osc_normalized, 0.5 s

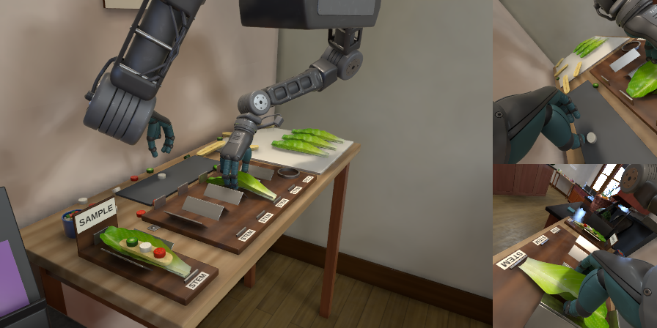R 185 -2 45, 0 1 -100, -15 99 1, 35, tips 15 19 124, 23 70 125, 6 68 125, -10 41 64. L 426 63 95, -1 0 -100, -15 99 0, 30, tips 15 -24 124, 24 -69 125, 7 -69 125, -10 -41 66. Base. Camera -430 745 479, 57 -73 -37, -78 -62 2

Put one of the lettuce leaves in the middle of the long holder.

[0.003, -0.014, 0.035, 0.000, 0.000, 0.000, -0.41, -0.001, -0.121, -0.006, 0.000, 0.095, 0.000, 0.001, 0.114, 0.005, 0.000, 0.000, 0.010, 0.000, 0.000, 0.000, 0.000, 0.000, 0.000, 0.37, 0.000, 0.000, 0.000, 0.000, 0.000, 0.000, 0.000, 0.000, 0.000, 0.000, 0.000, 0.000, 0.000, 0.000, 0.000]
